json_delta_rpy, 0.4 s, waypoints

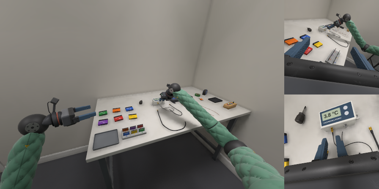R 898 -393 97, 62 17 -77, 10 -99 -14, 22. L 645 149 227, 44 -90 -8, -88 -45 14, 110. Camera 151 -23 522, 89 -21 -41, -23 -97 0

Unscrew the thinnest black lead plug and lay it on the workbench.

{"right": {"position": {"x": 2.5, "y": 1.6, "z": -2.0}, "rotation": {"roll": 0.1, "pitch": 0.1, "yaw": -0.2}}, "left": {"position": {"x": 0.0, "y": 0.5, "z": -0.3}, "rotation": {"roll": -0.1, "pitch": -0.1, "yaw": 0.0}}}
